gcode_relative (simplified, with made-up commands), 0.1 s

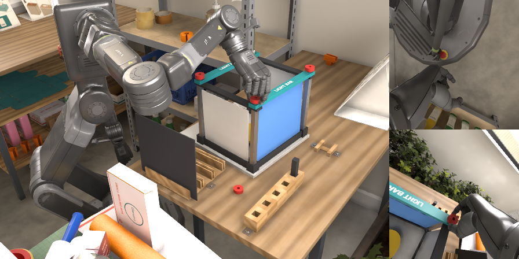R 381 -483 1068, 2 -2 -100, 37 -93 2, 12, tips 12 28 124, 15 64 125, 7 45 63, -10 43 56, -22 41 51. L 55 309 389, 14 72 -68, -8 69 72, 27, tips 15 -17 124, 15 -76 126, 7 -44 74, -10 -40 66, -21 -39 59. Base. Camera -68 -1364 1629, 24 79 -56, 95 -32 -5

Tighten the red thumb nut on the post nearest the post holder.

T1 M100 (thumb) -2.2 -5.8 1.1
T1 M100 (index) -0.7 5.0 1.0
T2 G91 G1 X0.0 Y0.0 Z0.0 A0.0 B0.0 C0.0 S26.9
